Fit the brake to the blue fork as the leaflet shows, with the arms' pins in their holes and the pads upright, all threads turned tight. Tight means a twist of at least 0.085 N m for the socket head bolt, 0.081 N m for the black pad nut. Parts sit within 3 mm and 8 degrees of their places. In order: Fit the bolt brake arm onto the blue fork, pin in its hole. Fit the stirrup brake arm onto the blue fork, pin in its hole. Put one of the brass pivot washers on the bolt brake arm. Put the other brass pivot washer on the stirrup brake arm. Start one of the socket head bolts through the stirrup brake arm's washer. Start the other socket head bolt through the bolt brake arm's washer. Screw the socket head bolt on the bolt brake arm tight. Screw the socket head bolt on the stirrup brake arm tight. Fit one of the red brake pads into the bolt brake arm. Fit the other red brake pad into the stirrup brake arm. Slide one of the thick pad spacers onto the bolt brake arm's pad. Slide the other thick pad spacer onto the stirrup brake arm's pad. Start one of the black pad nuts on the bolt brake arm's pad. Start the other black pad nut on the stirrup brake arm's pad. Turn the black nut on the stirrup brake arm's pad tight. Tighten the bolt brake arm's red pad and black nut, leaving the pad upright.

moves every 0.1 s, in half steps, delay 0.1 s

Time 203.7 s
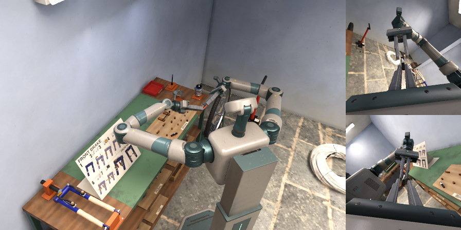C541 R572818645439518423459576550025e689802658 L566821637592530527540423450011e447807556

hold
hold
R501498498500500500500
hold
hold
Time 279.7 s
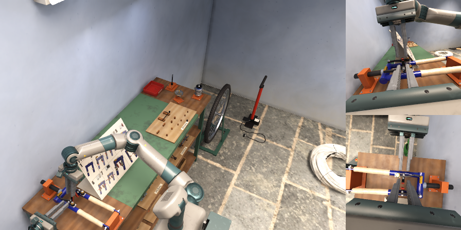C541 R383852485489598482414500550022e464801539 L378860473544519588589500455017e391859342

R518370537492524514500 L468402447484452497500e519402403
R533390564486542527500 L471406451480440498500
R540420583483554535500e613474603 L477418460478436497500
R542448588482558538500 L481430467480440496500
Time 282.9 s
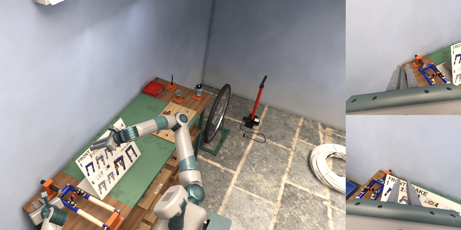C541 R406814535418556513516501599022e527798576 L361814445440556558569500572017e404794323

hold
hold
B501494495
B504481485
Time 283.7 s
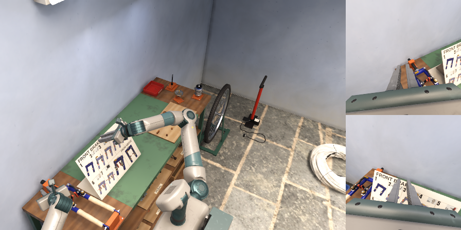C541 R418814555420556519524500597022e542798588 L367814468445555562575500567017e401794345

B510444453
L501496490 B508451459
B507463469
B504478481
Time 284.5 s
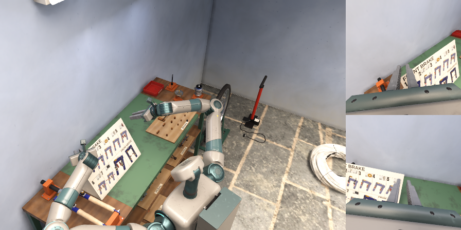C541 R454814602424556533540500592022e581798613 L389814525456555571585500553017e400794398

B522450457
B524445452
L505496497500498500500 B524446452
B521452457
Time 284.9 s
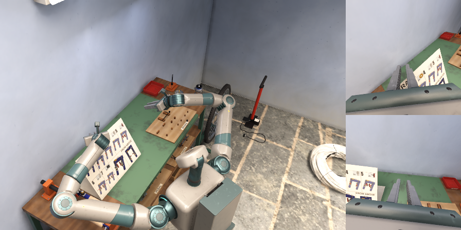C541 R479815634428556541551501586022e606798628 L405814566465556575591500542017e401794436

B517461466
B511474477
B506488488
B506492490
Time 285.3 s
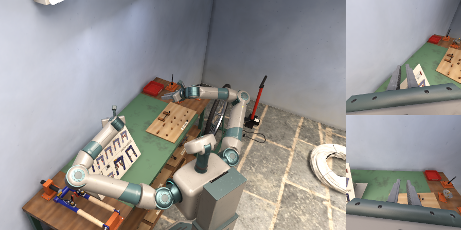C541 R503814657432556548559501581022e628798639 L422814596472556578594500534017e405794467

L495498490 B513484483
B523470471
B531459460
B535453454
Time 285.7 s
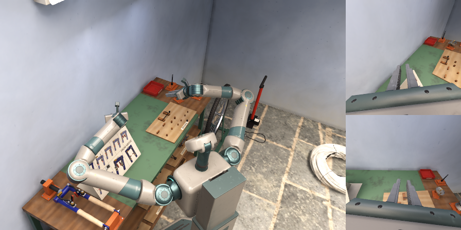C541 R511813665436556552563500578022e638798643 L428813608476555580596499529017e406794484

B536452452
B534455455
B528462462
B520473472
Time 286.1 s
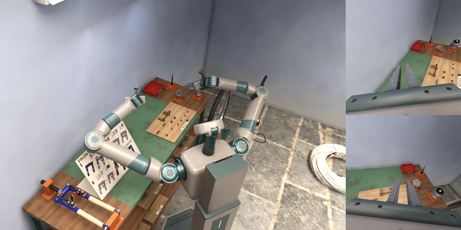C541 R544815696443556560573501569022e665798655 L454814651487556582599500516017e414794528

B511485484
hold
hold
hold
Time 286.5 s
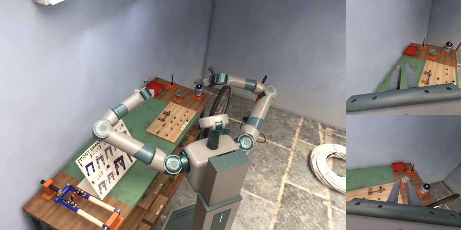C541 R559814706446556563576501565022e676798658 L466814666491556582599500511017e419794544

hold
hold
hold
hold
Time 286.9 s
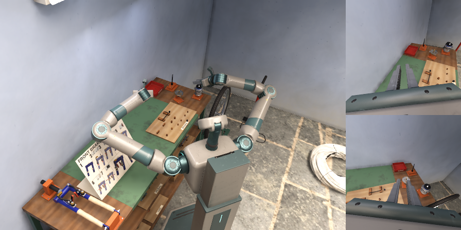C541 R558814705446556563576501565022e676798658 L465814665491556583599500511017e419794545

hold
R494520486503486505500 L513512506493504502500
R487548475503470509500 L529528521484508504500
R480582463506450516500 L553552539474514505500
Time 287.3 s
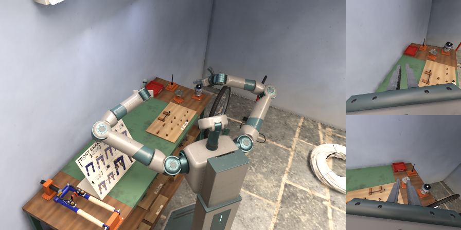C541 R557814705445555562575501566022e677799658 L465814665491556582599500510017e419794545

R478598454506438521500 L568568552465520506503
R476604447506432523500e569602479 L577578557460522507500
R477602443506432523503e552590480 L579580557458524508500
R479590446506440521500 L572574551460522507500
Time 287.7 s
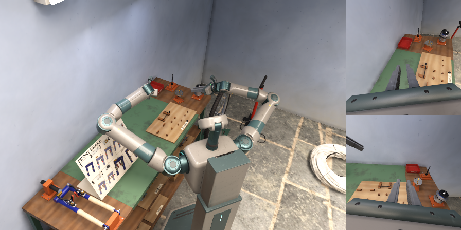C541 R553830698423547542550505587022e688815656 L475825673497570571600504500020e425791560

R483578453507448519500 L564564544465520506500e562492604
R485568460506454516500e505584504 L555558540469516505500
R486566462506456516500 L554554537471516506503
R487570461506456516500 L554556537471516506500
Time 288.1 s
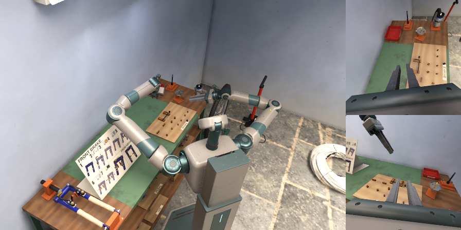C541 R550845690408537515519505598025e693828655 L487837682502585553599507486020e435789578

R487574459506454516500 L555556540471518506500
R488578457506456516500 L558560543469518507500
R489586459506460514500 L567568549462522507500
R491592466505466512500 L575578556458524508500
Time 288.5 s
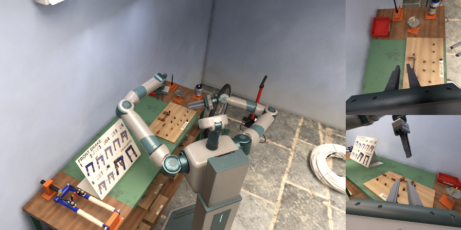C541 R548858683405529492492503600025e690846656 L497847689503593537597507475023e447792594

R496586480 L579584557456524508500
R497574489501490504500 L574586554460522509500
R498546493 L557586538469518507500
L538586526479514506500
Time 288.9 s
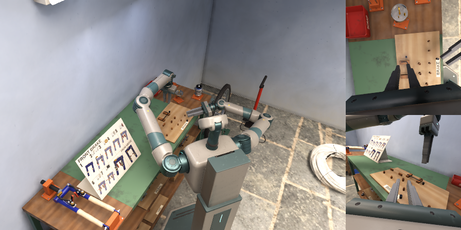C541 R547873680405524478477501597025e687859656 L510861699502599511592502460023e472801615

L519580512489508503500
L507568504
L500544500
hold
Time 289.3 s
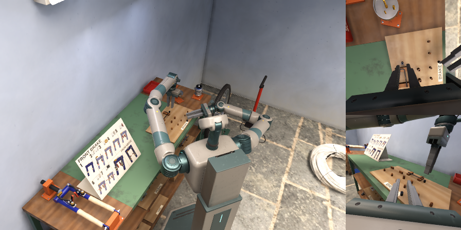C541 R547876679405523478477500597025e686861655 L515876703500600500589500454023e484811623

hold
hold
hold
R499514498 L494516498500498500500
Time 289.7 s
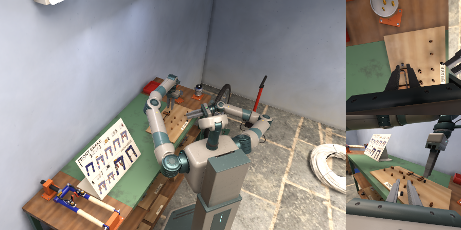C541 R547876679405523478477500597025e686861655 L515878703500600500589500454023e484812623

R499532498501500498500 L492534500
R499546498 L492548500
R498544499e492518500 L496546499
R499528498 L499530496
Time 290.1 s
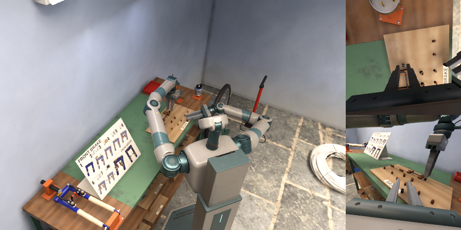C541 R547881679406524478477500597025e686863655 L514883704500600500589500455023e483815623

R499512498
hold
L499498498
hold
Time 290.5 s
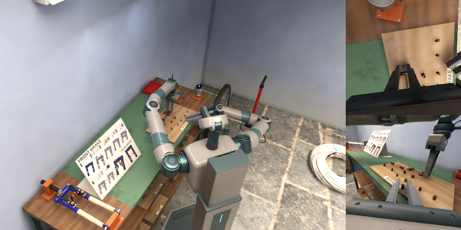C541 R547885679406524478477500597025e686864655 L514887703500600500589500455023e483817624

R499500498502500499475 L499498498500500500477
hold
hold
R501498498500500500500
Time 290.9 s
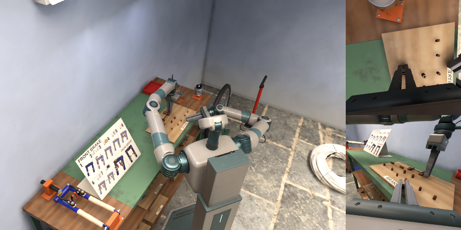C541 R547885679406525478477500597010e686864655 L514887704500600500589500455010e483817624

R501494498 L499494498
R501474498 L499472498
R501450498 L497446495502498501500
R511426503501506498500 L489418486509496498500
R522412511499512496500 L476406476515492498500
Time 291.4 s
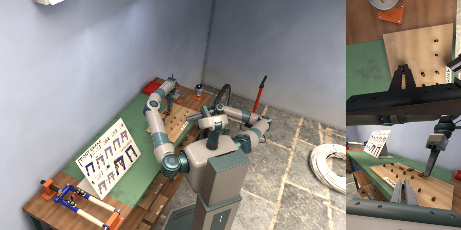C541 R547882680406524478477500597010e686863655 L514884704500600500589500455010e483815623

R525408522498524493500 L458406465523488494500
R516406530497534489500 L449416455529484494500e390438429
R510410534496540486500 L444424452531482493500e385442417
R507412533496542486500 L445428452531482493500
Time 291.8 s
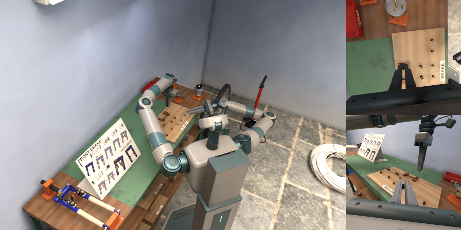C541 R551867683405528489489502599010e692851654 L509869699501599512592504461010e469804614

R507416531495542488500 L447430455530484492500
R508420530495542488500 L449432455529484494500
R510420530495542488500e501410498 L447432455529484494500
R509416532496544486500e488422505 L445428452531482493500
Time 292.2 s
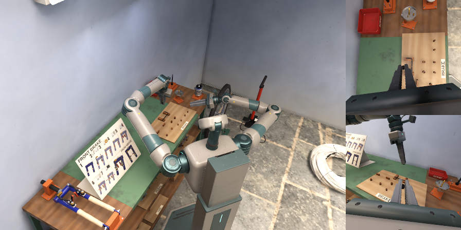C541 R552853689407536511514504599010e695834653 L499857692502595531596507472010e451795599

R509412534496546486500e475440513 L442426451533482493500
R511402539494552484500e460444523 L433416446538480493500
R513390546495560482500e440430532 L423404437542478492500
R517380547496562480500 L414392430547474491500
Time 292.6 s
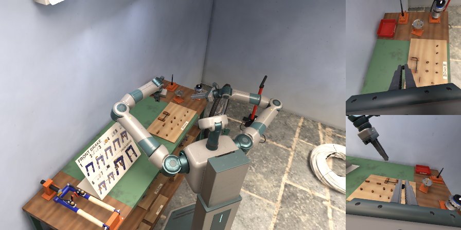C541 R554838695417544533539505592010e692822654 L489844684501587550598508484010e437791582

R519382541495562482500 L410384425548474492500
R517402532494552484500 L415390428547474491500
R513428525495540488500 L425402436542478492500e451514385
R508456515498524491500 L442424451533482493500e466512410
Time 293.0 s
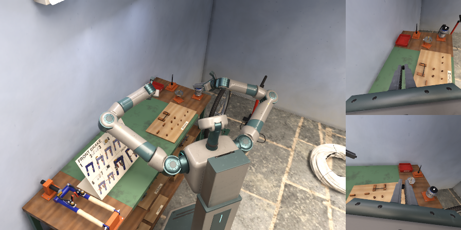C541 R557819703438553558569502573010e680807659 L474825672496569572600504501010e424791558

R505480506499512496500 L460444465524488497500
L477468479513492498500
hold
L497494497502498501500
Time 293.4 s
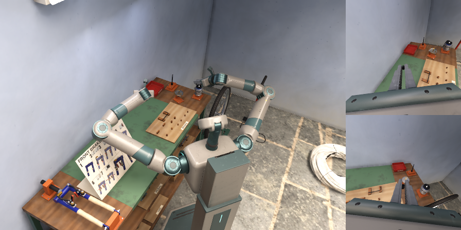C541 R558814705447556563576500565010e675801660 L466815665491557582599500510010e419793545

R501498498 L501496498
R501498498
hold
hold
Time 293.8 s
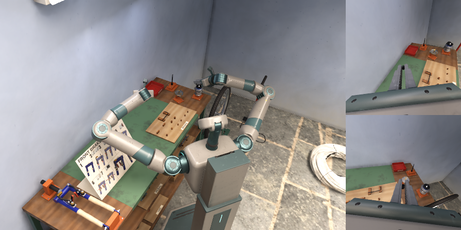C541 R558814705446556563576500565010e675801660 L465814665491556582599500511010e419793544

hold
R502498499 L502500499
hold
R502498499
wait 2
B499501501
B494507507
B485518519
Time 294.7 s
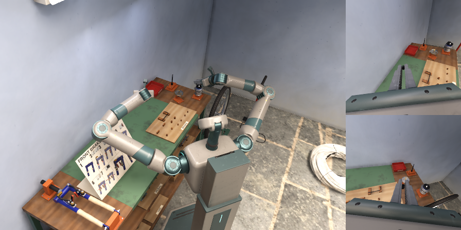C541 R558814705446556563576500565010e675801660 L466814665490556582599500511010e419793544

B475530532
B466539542
B461544547
B461545548
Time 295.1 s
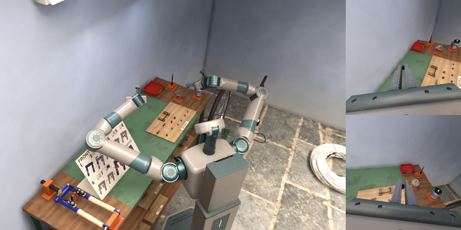C541 R538814691441556558570500571010e658801655 L449814643484556581598501519010e413793518

B464542545
B470534537
B479524526
B490512514
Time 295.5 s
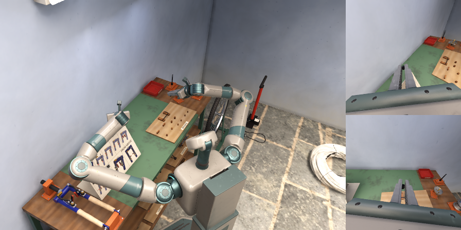C541 R508813662435556551561499579010e632801643 L426814603474556579595500531010e406793477

B495509509
B492516515
L501498498 B485530527
B478542538
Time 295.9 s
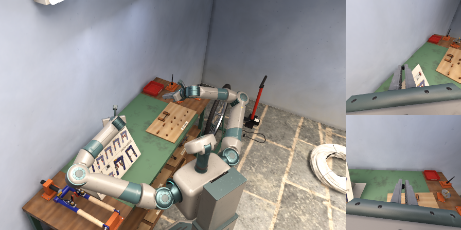C541 R501815656432556548558501582010e624802640 L421815595470557577594501535010e405793465

B473550545
B471553547
B473550545
B477543539
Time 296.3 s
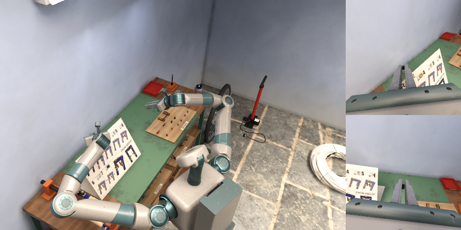C541 R471813624427556540547499588010e597801626 L399814553462556574589500546010e401793425

B483532530
B490519518
B495510510
B496513512
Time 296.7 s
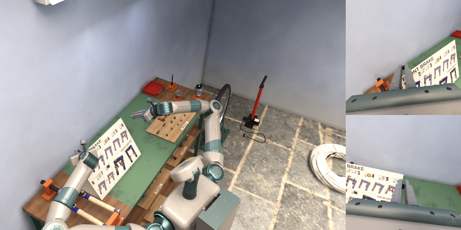C541 R453813601424556533540499592010e579801614 L388814524455556570584500554010e401793397

B494527522
B490542534
B486553543
B484558547
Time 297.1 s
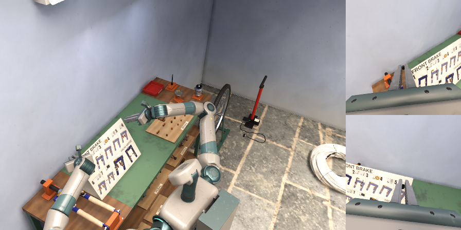C541 R442814589422556527534501594010e565801606 L381814509450556566581501559010e400793379

B485558547
B487551542
B490540534
B493525522
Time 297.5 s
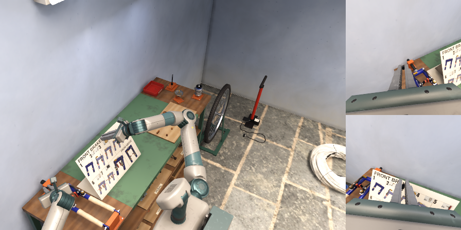C541 R414813548419556518521499598010e535801585 L365814460443556560572500569010e402793338

B497511510
hold
hold
hold
